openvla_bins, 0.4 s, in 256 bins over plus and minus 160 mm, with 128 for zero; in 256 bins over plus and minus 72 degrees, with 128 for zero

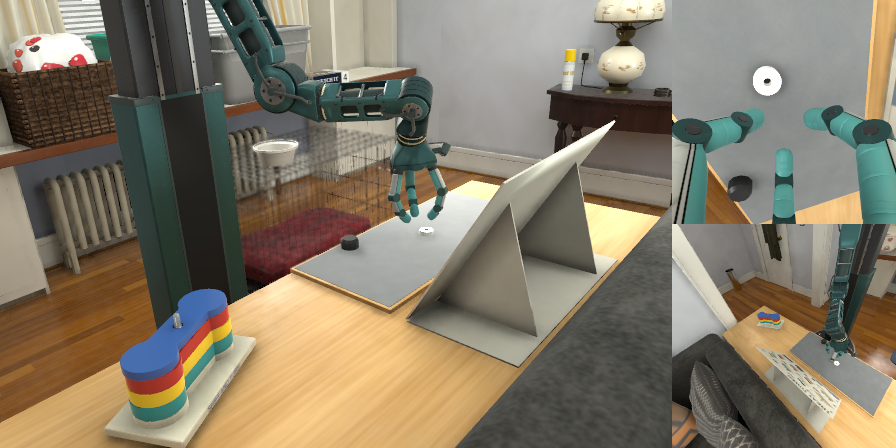R 169 -23 1134, 12 97 21, 6 21 -98, 41, tips 0 -29 153, 25 15 152, -25 14 152. Base. Camera 490, -5 -92 -38

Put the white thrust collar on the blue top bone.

144 128 148 143 140 138 72 128 128 128 128 128 128 128 128 128 128 128 128
